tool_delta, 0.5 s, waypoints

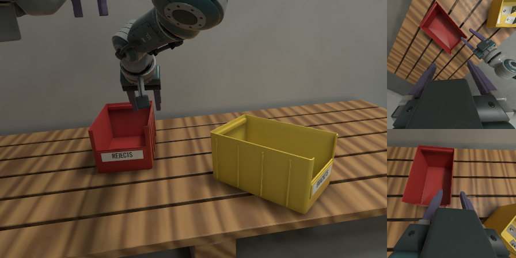R -126 208 692, -8 73 68, 100 3 8, 44. L -229 -17 697, 0 100 0, 81 0 -58, 80. Camera 501, -2 37 93, 100 5 0

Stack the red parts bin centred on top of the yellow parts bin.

R492500508500500500500 L500500511
